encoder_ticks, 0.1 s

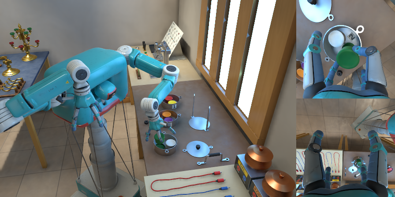R joints 91 86 -49 123 123 -107 -23, 315 -300 1162, 0 0 -100, 0 100 0, 126, tips 0 -73 123, 72 0 123, 0 72 123, -72 0 123. L joints 78 23 -76 94 -114 94 34, 446 44 874, 20 15 -97, 61 -79 1, 49, tips 0 31 123, 75 0 122, 0 -31 123, -76 0 122. Torso joints 437. Base. Camera 978 -812 1761, -49 69 -54, 83 56 -3
3088,3022,1487,3452,3453,829,1782,126,0,-73,123,72,0,123,0,72,123,-72,0,123,2940,2306,1180,3115,755,3115,2430,49,0,31,123,75,0,122,0,-31,123,-76,0,122,437,0,0,2048

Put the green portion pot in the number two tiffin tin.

3088,3022,1487,3452,3453,829,1782,126,0,-73,123,72,0,123,0,72,123,-72,0,123,2935,2308,1180,3115,757,3111,2424,34,0,17,118,75,0,122,0,-11,115,-77,0,121,437,0,0,2048
